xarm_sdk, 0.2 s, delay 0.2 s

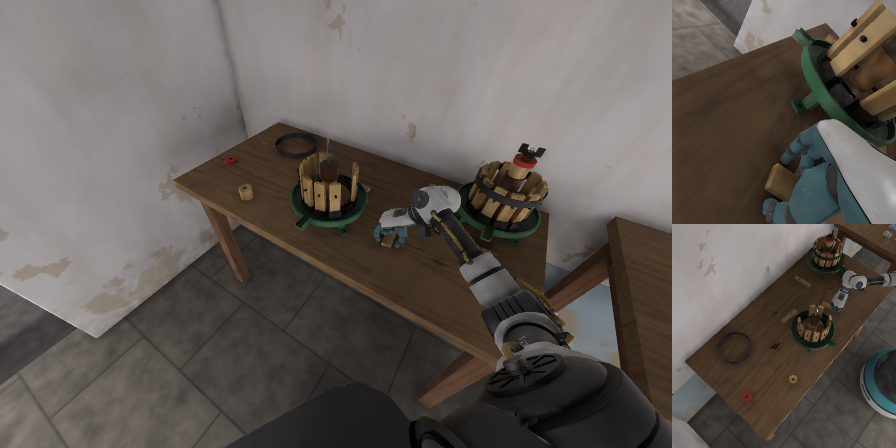R 482 -427 15, 0 0 -100, 75 66 0, 28, tips 15 17 124, 15 76 125, 7 43 74, -10 40 66, -22 39 60. Base. Head -26 43. Camera 95 -41 632, 61 -32 -72, -44 -90 2
arm.set_servo_cartesian([482.4, -427.0, 14.8, -179.8, 0.0, 131.1])
arm.set_gripper_position(244)
arm.move_thumb(14.6, 17.1, 124.3)
arm.move_index(15.0, 76.3, 125.1)
arm.move_middle(6.7, 43.1, 73.7)
arm.move_ring(-10.1, 40.3, 65.8)
arm.move_little(-21.5, 38.8, 59.7)
base.move(0.0, 0.0, 0.0)
head.move(-25.9, 43.0)

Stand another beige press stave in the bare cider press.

arm.set_servo_cartesian([482.6, -427.1, 14.8, -179.8, 0.1, 131.1])
arm.set_gripper_position(153)
arm.move_thumb(14.7, 25.2, 124.3)
arm.move_index(15.0, 69.6, 125.1)
arm.move_middle(6.6, 43.3, 73.4)
arm.move_ring(-10.2, 40.4, 65.0)
arm.move_little(-21.3, 38.7, 59.7)
base.move(0.1, 0.0, 0.0)
head.move(-25.9, 43.1)
